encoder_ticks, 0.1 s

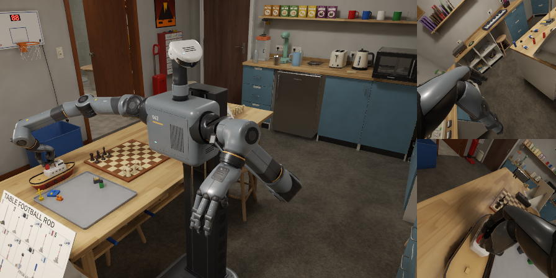R joints 30 84 -56 39 -98 93 -48, 317 -733 109, 2 -3 -100, -98 -17 -2, 12, tips 17 32 123, 25 60 124, 6 60 124, -14 43 56. L joints -4 61 43 132 74 -103 20, 417 441 404, 0 0 -100, -100 0 0, 96, tips 17 13 122, 29 -106 123, 6 -107 125, -18 -107 121. Torso joints 715. Base. Camera 938 837 914, -72 -56 -42, -62 79 0
2392,3006,1408,2488,928,3108,1503,12,17,32,123,25,60,124,6,60,124,-14,43,56,2008,2747,2533,3550,2885,877,2278,96,17,13,122,29,-106,123,6,-107,125,-18,-107,121,715,0,0,2048

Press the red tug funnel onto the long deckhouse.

2396,2987,1404,2465,923,3101,1494,0,23,68,105,23,39,115,6,44,116,-13,42,57,2011,2750,2530,3551,2885,877,2282,96,17,13,122,29,-106,123,6,-107,125,-18,-107,121,715,0,0,2048
